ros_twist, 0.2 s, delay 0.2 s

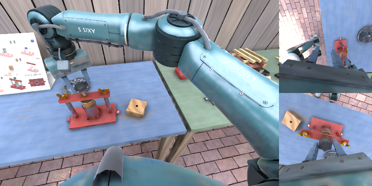R 469 137 1038, 1 -1 -100, -46 89 -1, 48. L 340 307 1156, -1 -1 -100, 94 -34 -1, 40. Base. Camera 109 -15 1328, 70 -13 -71, -18 -98 0

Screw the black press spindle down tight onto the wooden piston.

right_twist: {linear: {x: 0.001, y: -0.003, z: -0.002}, angular: {x: 0.01, y: -0.04, z: -2.10}}
right_gripper: {position: 0.033}
left_twist: {linear: {x: 0.000, y: 0.000, z: 0.000}, angular: {x: 0.00, y: 0.00, z: 0.00}}
left_gripper: {position: 0.040}
cmd_vel: {linear: {x: 0.000, y: 0.000}, angular: {z: 0.00}}
